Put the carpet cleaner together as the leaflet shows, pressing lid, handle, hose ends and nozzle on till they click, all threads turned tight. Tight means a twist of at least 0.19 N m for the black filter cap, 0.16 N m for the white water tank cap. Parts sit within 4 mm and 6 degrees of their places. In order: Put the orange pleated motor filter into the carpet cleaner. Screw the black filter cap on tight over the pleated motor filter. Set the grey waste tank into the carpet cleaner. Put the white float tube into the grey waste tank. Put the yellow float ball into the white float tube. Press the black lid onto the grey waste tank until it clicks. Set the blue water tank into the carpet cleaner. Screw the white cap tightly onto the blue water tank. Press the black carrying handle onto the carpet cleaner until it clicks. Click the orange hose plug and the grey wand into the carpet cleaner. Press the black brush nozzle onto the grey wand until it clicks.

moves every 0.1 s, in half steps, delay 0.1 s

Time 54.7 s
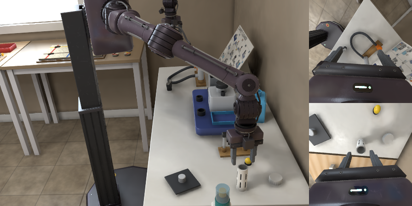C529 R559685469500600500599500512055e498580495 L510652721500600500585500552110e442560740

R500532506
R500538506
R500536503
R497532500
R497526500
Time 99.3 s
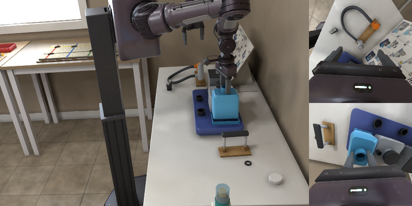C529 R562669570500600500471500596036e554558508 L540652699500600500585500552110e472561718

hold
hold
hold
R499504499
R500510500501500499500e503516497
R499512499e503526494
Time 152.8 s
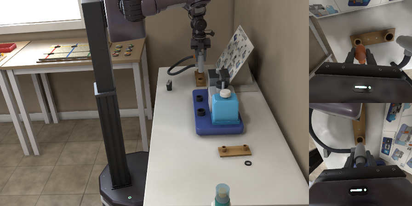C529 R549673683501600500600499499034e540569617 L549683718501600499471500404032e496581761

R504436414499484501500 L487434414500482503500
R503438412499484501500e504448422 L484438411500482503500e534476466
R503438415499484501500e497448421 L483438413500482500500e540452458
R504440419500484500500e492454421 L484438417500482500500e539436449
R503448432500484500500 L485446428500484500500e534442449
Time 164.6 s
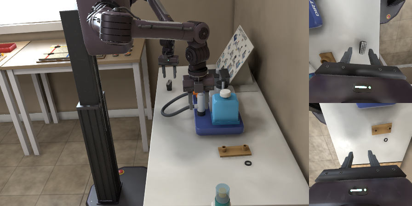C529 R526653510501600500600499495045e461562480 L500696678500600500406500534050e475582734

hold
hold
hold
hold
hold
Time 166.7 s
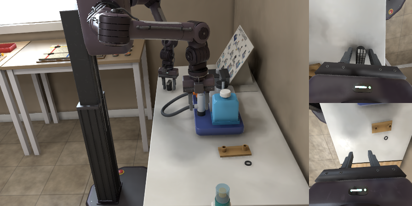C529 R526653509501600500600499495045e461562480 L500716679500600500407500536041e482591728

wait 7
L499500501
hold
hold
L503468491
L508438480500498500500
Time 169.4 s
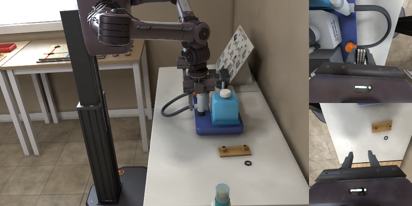C529 R526653509500600500600499495045e461562480 L527674611499600500401499514029e521578679

L533456415500492500500e512452408
L531456414500492500500e504444399
L531462417499492499500e497462407
L525484433499494499500e495490427
L516510457499496499500
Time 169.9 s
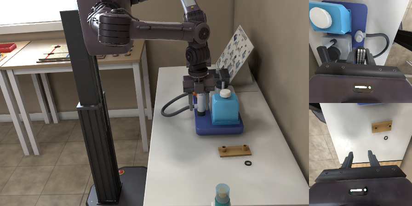C529 R526653509501600500600499495045e461562480 L536665588500600500400500507029e522567656

L509520481
L501522499
L497520503
L497518503500498500500
L496510502
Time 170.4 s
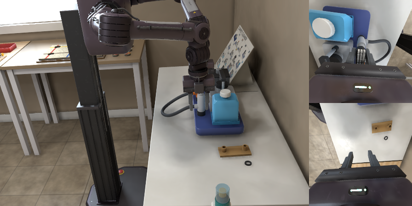C529 R526653509501600500600499495045e461562480 L537671585500600500400500505029e522571652

L499502501500500500500
hold
hold
hold
L497498503
R497498503
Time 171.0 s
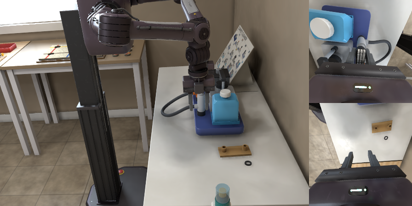C529 R526653509501600500600499495045e461562480 L537671585500600500400500505029e522572652

L496498504
hold
hold
hold
L496502502
L492506500
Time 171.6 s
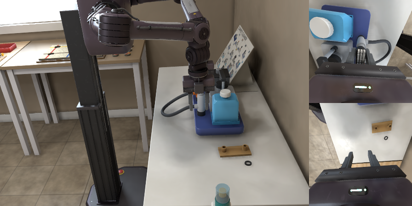C529 R526653509501600500600499495045e461562480 L537671585500600500400500506029e522572652

L493510502
L496512502
L499516501
L497520503
L497512503
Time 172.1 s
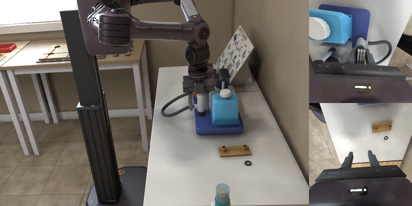C529 R526653509501600500600499495045e461562480 L536675585500600500400500505029e522574651

hold
L497506503
hold
L497506503
L497512503
L497520503
L497528503
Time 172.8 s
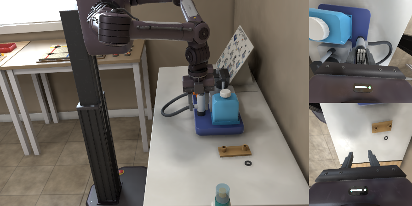C529 R525653509501600500600499495045e461562480 L536676585500600500400500505029e522575651

L497532503
L497532503
L497524503
L497514503
L497504503
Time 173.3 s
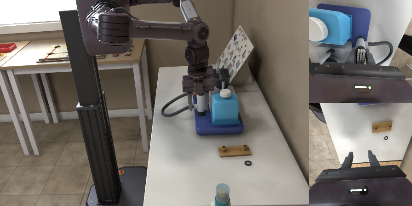C529 R525653509501600500600499495045e462562480 L536677585500600500400500505029e522576650

L497500503
hold
hold
hold
L497498503
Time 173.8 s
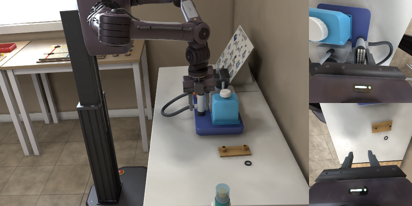C529 R526653509501600500600499495045e461562480 L536677585500600500400500505029e522575651

L497494503
hold
hold
hold
L497494503500500500511
hold
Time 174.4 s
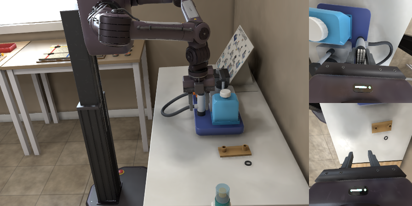C529 R526653509501600500600499495045e461562480 L536677585500600500400500505029e522575651

hold
hold
hold
hold
L499484501
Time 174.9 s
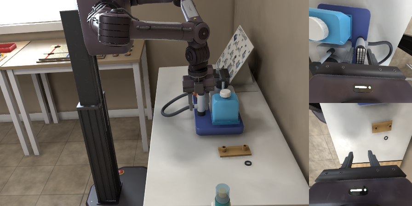C529 R526653509501600500600499495045e461562480 L536676585500600500400500505040e522575651

Re506496503 L497456503e500472500
L492432503
L483420503e497444509
L466422504e493434504
L446430505e492442506
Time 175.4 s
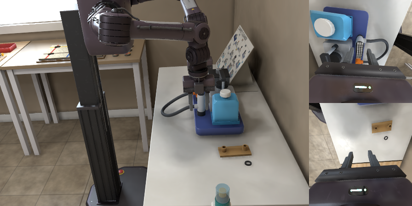C529 R526653509501600500600499495045e461561480 L534661585500600500400500505040e521562654

L434438506e490448507
L428444507e489454503
L431452507e489460503
L445462506e487462496
L463474504e489470495
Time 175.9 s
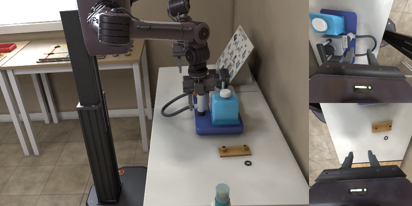C529 R526653509501600500600499495045e461561480 L517646586500600500400500505040e518549656

L483490503
L494498503
hold
hold
hold
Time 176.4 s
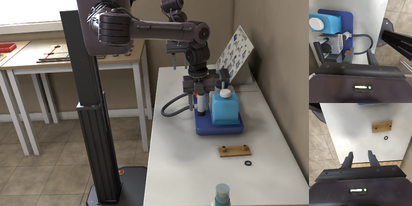C529 R526653509500600500600500495045e461562480 L514644586500600500400500505040e518547656

hold
hold
hold
hold
hold
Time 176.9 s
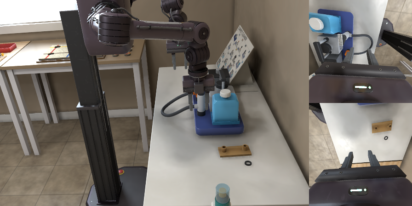C529 R526653509501600500600499495045e461562480 L514644586500600500400500505040e518547656

hold
hold
hold
hold
hold
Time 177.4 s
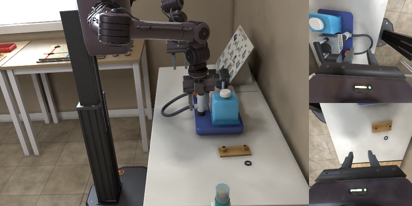C529 R526653509501600500600499495045e461562480 L514644586500600500400500505040e518547656

done
